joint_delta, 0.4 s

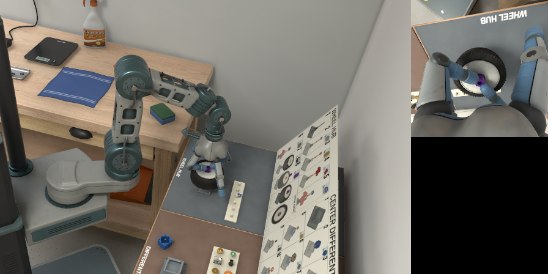R joints 19 -1 -3 125 0 58 -11, 488 -143 74, 0 0 -100, 99 -11 0, 11, tips 0 -15 126, 114 0 146, 0 15 126, -114 0 146. Torso joints 536. Base. Camera -200 -1043 1143, 46 63 -63, 86 -50 12

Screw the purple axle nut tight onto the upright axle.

R445587502498501500820489t500504496i489500507m500493494r509500506 B500500500
